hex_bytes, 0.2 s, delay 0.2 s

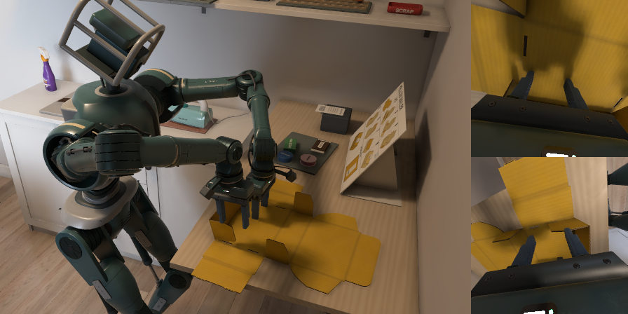R 16 722 898, 11 99 -5, -89 12 45, 58. L 96 797 1050, 0 100 0, -44 0 -90, 60. Base. Camera 1726, 1 51 86, 100 -3 0

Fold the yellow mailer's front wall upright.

8027EE84A73C7FF8037947EF801760800800800745800800800
